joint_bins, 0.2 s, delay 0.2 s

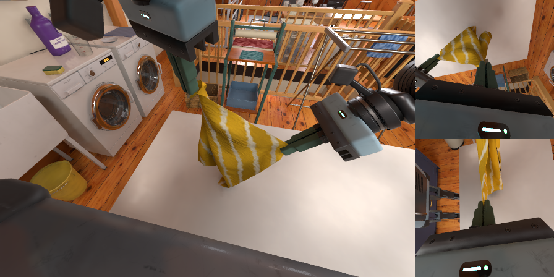R joints 119 55 -80 121 119 -66 149, 404 -114 1062, -8 62 -78, 99 10 -2, 2. L joints 141 32 -73 113 110 -101 54, 402 95 1187, 22 -11 -97, 53 85 3, 2. Torso joints 415. Base. Head 12 50. Camera 184 16 1317, 63 13 -77, 21 -98 0

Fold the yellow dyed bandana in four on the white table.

145 122 129 126 129 105 144 0 124 128 130 129 130 127 113 13 128 128 128 128 128 128
